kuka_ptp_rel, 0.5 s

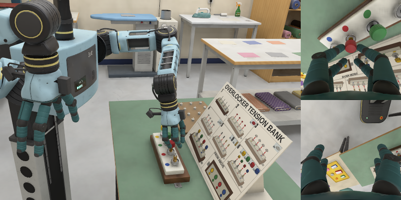R joints 47 128 -19 124 -49 102 106, 259 -398 348, 0 0 -100, 0 100 0, 112, tips 19 -66 131, 19 66 131, -19 66 131, -19 -66 131. L joints 99 20 -107 104 -100 71 170, 464 9 103, 26 -3 -97, 11 99 0, 24, tips 19 20 131, 19 -20 132, -19 -16 131, -19 15 131. Torso joints 731. Base. Camera 578 -807 660, -23 87 -44, 96 28 5

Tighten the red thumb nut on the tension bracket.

R: PTP_REL {A1 0.20, A2 0.08, A3 -0.10, A4 0.06, A5 0.04, A6 0.04, A7 -0.04}
L: PTP_REL {A1 -2.15, A2 5.12, A3 2.07, A4 0.36, A5 5.85, A6 -7.55, A7 -50.26}
L: GRIP(4.7)
L: SET_thumb({thumb_x 0.0, thumb_y -13.7, thumb_z -5.9})
L: SET_index({index_x 0.0, index_y 16.9, index_z -7.4})
L: SET_middle({middle_x 0.0, middle_y 15.2, middle_z -7.5})
L: SET_ring({ring_x 0.0, ring_y -14.7, ring_z -7.1})
